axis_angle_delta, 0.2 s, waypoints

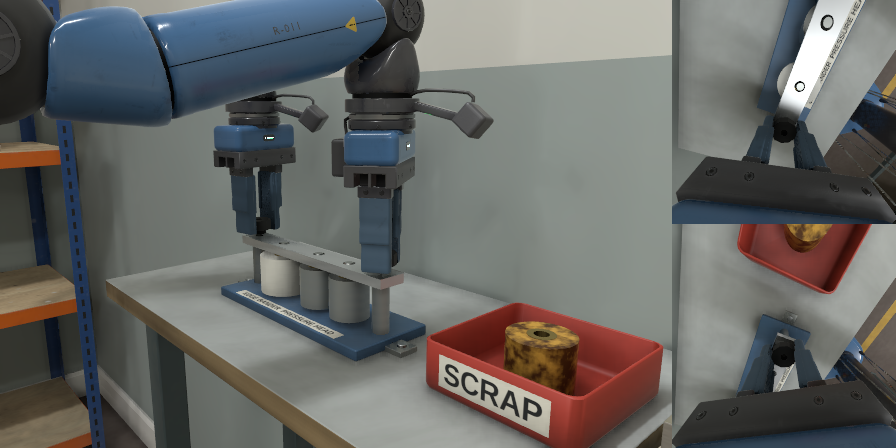R 455 -314 93, 0 0 -100, -90 -44 0, 30. L 480 -91 93, 0 0 -100, -100 -6 0, 30. Base. Camera 30 -657 239, 71 67 -21, 69 -73 -1

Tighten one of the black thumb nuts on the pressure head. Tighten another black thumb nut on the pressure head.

right position: 0.0 0.0 0.1; rotation: 0.00 0.00 -1.00 27.0; gripper: 0.0
left position: -0.1 0.0 0.0; rotation: 0.00 0.00 -1.00 27.0; gripper: 0.0
base: 0.0 0.0 0.0
